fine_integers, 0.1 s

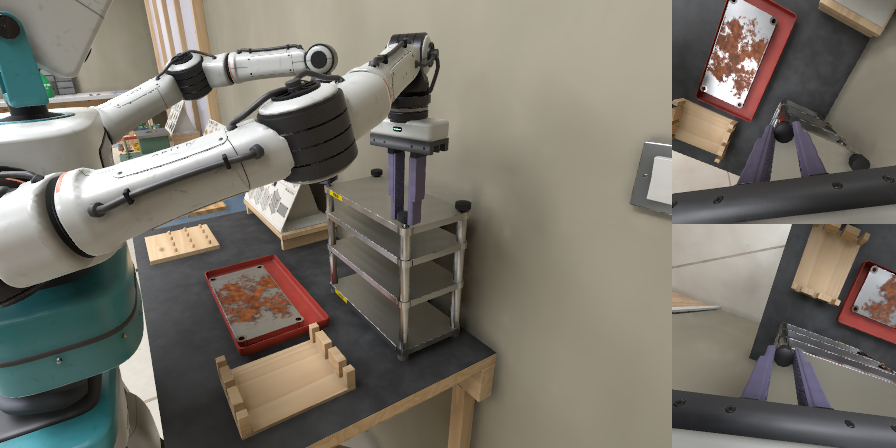R 585 -135 320, 0 0 -100, -23 97 0, 28. L 578 166 320, 0 0 -100, 82 58 0, 28. Base. Camera 192 -678 582, 39 84 -38, 89 -44 -5
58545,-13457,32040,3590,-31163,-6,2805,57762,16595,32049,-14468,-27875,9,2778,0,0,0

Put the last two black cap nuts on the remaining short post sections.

58545,-13478,31313,1884,-31314,-8,0,57763,16618,31376,-16022,-27009,8,0,11,3,4
